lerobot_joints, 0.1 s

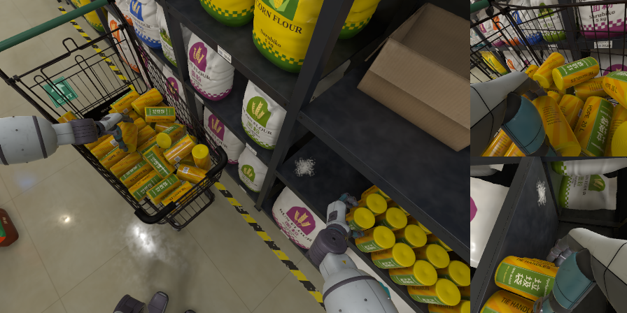R joints 59 65 -78 97 -10 -49 31, 716 -533 815, 38 -75 -54, 87 49 -6, 80, tips 21 8 154, 30 109 155, 6 108 155. L joints 52 64 -69 95 22 -46 90, 668 453 739, 9 -13 -99, -87 -49 -1, 119, tips 21 13 150, 30 -131 152, 6 -127 155. Torso joints 528. Base. Camera 348 -226 1675, 42 19 -89, 44 -90 2
{"right_j1.pos": 59.1, "right_j2.pos": 64.9, "right_j3.pos": -77.6, "right_j4.pos": 96.7, "right_j5.pos": -9.7, "right_j6.pos": -49.1, "right_j7.pos": 31.0, "right_grip.pos": 67, "right_thumb_x.pos": 21.3, "right_thumb_y.pos": 7.8, "right_thumb_z.pos": 153.5, "right_index_x.pos": 29.7, "right_index_y.pos": 108.6, "right_index_z.pos": 154.9, "right_middle_x.pos": 5.9, "right_middle_y.pos": 108.3, "right_middle_z.pos": 154.5, "left_j1.pos": 52.4, "left_j2.pos": 64.3, "left_j3.pos": -69.1, "left_j4.pos": 95.4, "left_j5.pos": 22.4, "left_j6.pos": -46.2, "left_j7.pos": 90.2, "left_grip.pos": 100, "left_thumb_x.pos": 21.2, "left_thumb_y.pos": 13.3, "left_thumb_z.pos": 150.3, "left_index_x.pos": 29.8, "left_index_y.pos": -131.4, "left_index_z.pos": 151.8, "left_middle_x.pos": 5.6, "left_middle_y.pos": -126.9, "left_middle_z.pos": 155.1, "t1.pos": 527.9, "forward.pos": 0.0, "left.pos": 0.0, "turn_left.pos": 0.0}

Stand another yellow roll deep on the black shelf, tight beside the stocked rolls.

{"right_j1.pos": 60.0, "right_j2.pos": 65.7, "right_j3.pos": -78.9, "right_j4.pos": 103.5, "right_j5.pos": -8.8, "right_j6.pos": -55.3, "right_j7.pos": 30.3, "right_grip.pos": 68, "right_thumb_x.pos": 21.1, "right_thumb_y.pos": 8.2, "right_thumb_z.pos": 153.3, "right_index_x.pos": 29.7, "right_index_y.pos": 108.8, "right_index_z.pos": 154.9, "right_middle_x.pos": 5.9, "right_middle_y.pos": 108.5, "right_middle_z.pos": 154.5, "left_j1.pos": 54.4, "left_j2.pos": 67.5, "left_j3.pos": -68.1, "left_j4.pos": 100.3, "left_j5.pos": 25.5, "left_j6.pos": -49.6, "left_j7.pos": 87.7, "left_grip.pos": 89, "left_thumb_x.pos": 21.2, "left_thumb_y.pos": 5.3, "left_thumb_z.pos": 152.3, "left_index_x.pos": 29.8, "left_index_y.pos": -126.0, "left_index_z.pos": 153.5, "left_middle_x.pos": 5.6, "left_middle_y.pos": -120.9, "left_middle_z.pos": 156.1, "t1.pos": 527.9, "forward.pos": -0.1, "left.pos": 0.0, "turn_left.pos": 0.0}
